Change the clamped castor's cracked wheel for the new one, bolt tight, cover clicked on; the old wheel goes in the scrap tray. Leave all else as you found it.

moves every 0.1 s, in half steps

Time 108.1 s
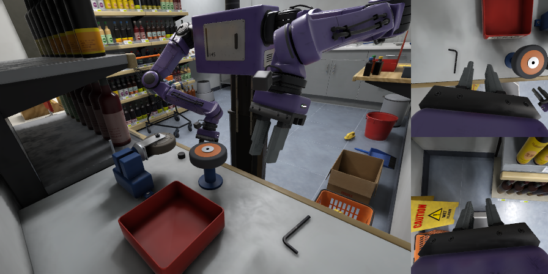C528 R488626446472587459413495550030e433548503 L525558338470593480443500582029e612499394

L576572405
L559582428500500498500
L536580455
L519568477
L507544491
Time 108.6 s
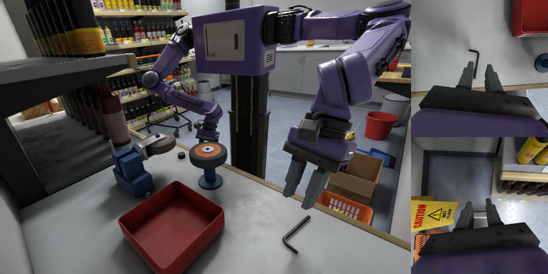C528 R488626446472587459413495550030e433548503 L539574322472594481444500583029e609504393

hold
L500508500
hold
hold
hold
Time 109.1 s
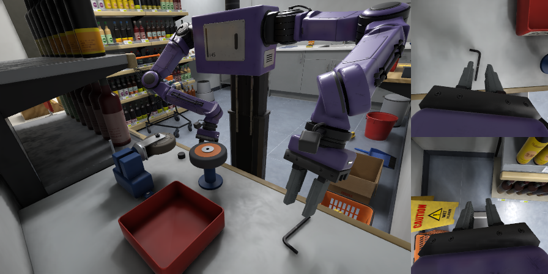C528 R488626446472587459413495550030e433548503 L539577321472594480443500582029e609504392

L500516500
L500532500
L500552500
L498560500
L500558500
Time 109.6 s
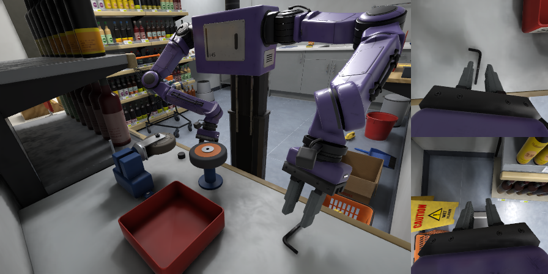C528 R488626446472587459413495550030e433548503 L539585321472594481443500582029e607506392

L500550500
L500538500
L500526500
hold
hold
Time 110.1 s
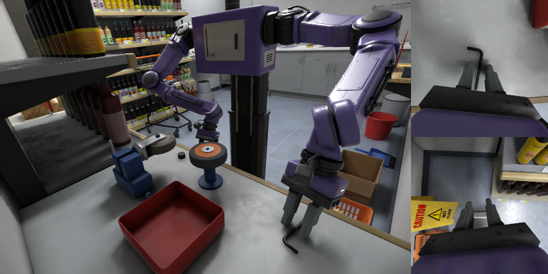C528 R488626446472587459413495550030e433548503 L539591321472594480443500582029e605509391

hold
L500502500500500500471
hold
hold
hold
L500492500
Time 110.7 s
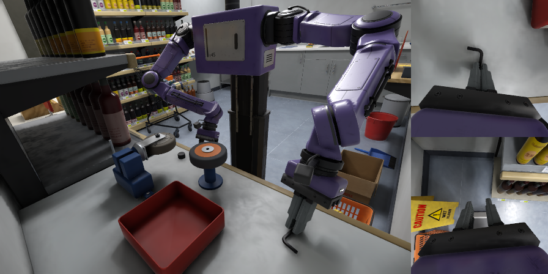C528 R488626446472587459413495550030e433548503 L539591321472594481443500582006e605509391

L500472500
L500452500
L500440500
L500448502
hold
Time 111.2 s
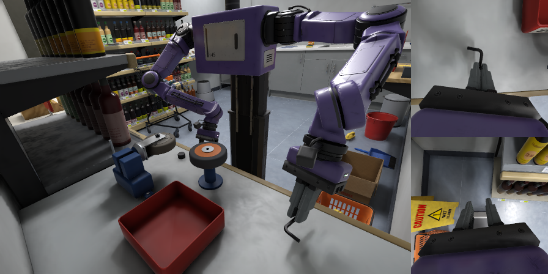C528 R488626446472587459413495550030e433548503 L539583321472594480443500582006e608506392

hold
hold
hold
L498476500
L497454504500498502500
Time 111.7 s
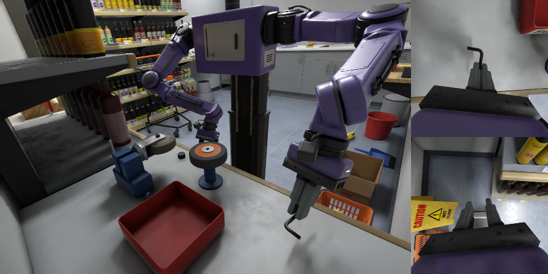C528 R488626446472587459413495550030e433548503 L539580321472594480443500582006e608505392

L484422514501494506500
L469404528499490510500
L444394550498482516500
L425398571497476525500
L406404585498468531500
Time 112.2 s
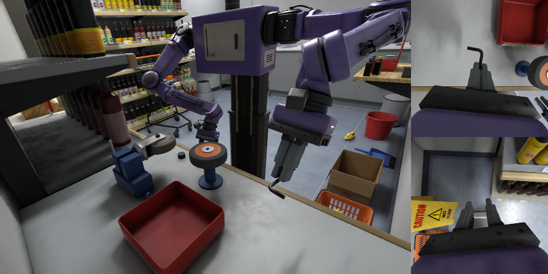C528 R488626446472587459413495550030e433548503 L530562329465590476435495576006e613501395

L397414592499464538500
L396428595502458546500
L397444592505456554500
Re500498500 L403460588506454560500e511514507
L406470583508454561500e505522505
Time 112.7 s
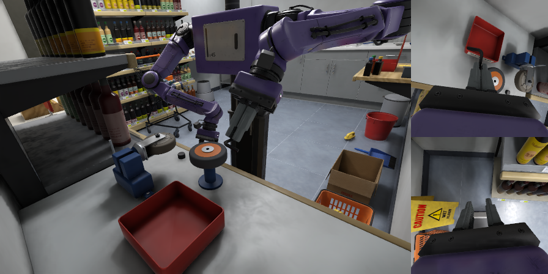C528 R488626446472587459413495550030e433548503 L509549347446576463421471554006e617500397

L408478581508456563500e494522497
L410480581511458565500e485524492
L408484581513462569500e476532487
L410486581515466571500
L410490581518470572500
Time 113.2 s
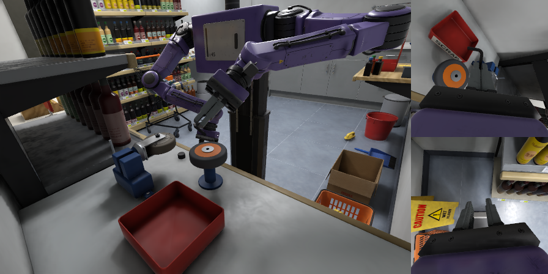C528 R488626446472587459413495550030e433547503 L491546363430551450431433529006e614506395

L412492582520472572500
L407492587520476574500
L403492592520478574500
L396490601520482574500
L395492605520486572500e385618515
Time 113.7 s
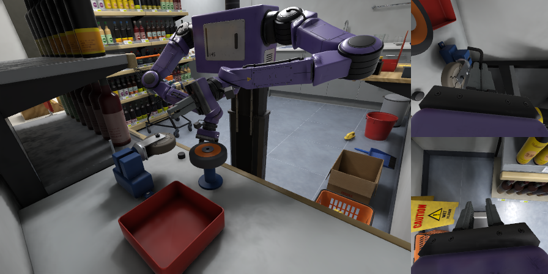C528 R488626446472587459413495550030e433547503 L471546380421520443469405510006e598521392

L402494600519490566500
L417500586516492556500
L443514560509496539500
L468530534505498522500
L488536516
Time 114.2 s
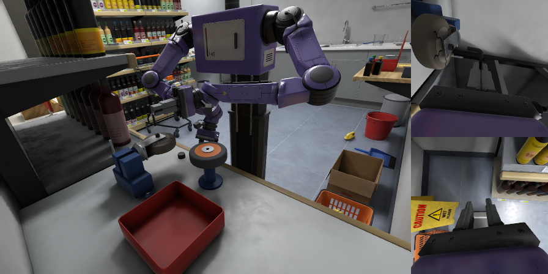C528 R488626446472587459413495550030e433547503 L458548394420500440499400501006e580539397

L497534506
L498522502
L500512502500500500500
hold
hold
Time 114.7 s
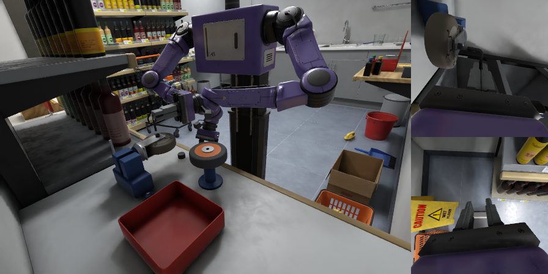C528 R488626446472587459413495550030e433547503 L458552394420500440500400501006e580541398

hold
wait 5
L502506500
L502512502500500502500
L502516502
L500512502
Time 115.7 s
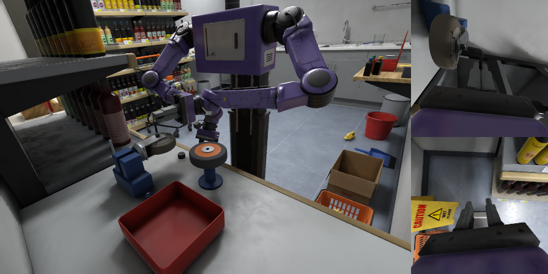C528 R488626446472587459413495550030e433547503 L458553394420500440500400501006e580542399

L498510500500494500500
L498508500500492500500
L500506500500500500500
L504504501500512500500
L504504501500510500500
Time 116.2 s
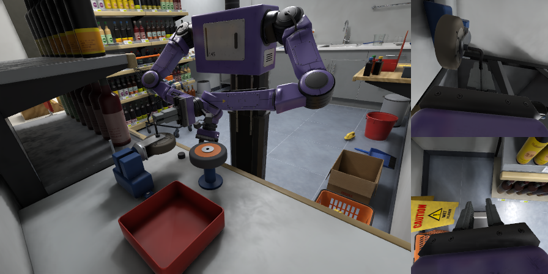C528 R488626446472587459413495550030e433547503 L458555394420499440500400501006e580542399

L502504500502502500500
L500502500500496500500
hold
hold
hold
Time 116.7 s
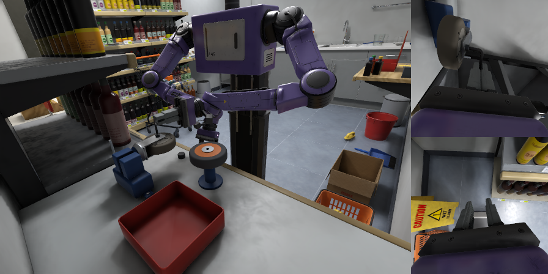C528 R488626446472587459413495550030e433547503 L458555395420500440500400501006e580542399

hold
L500494500
L500490500
L500486500
L500486500
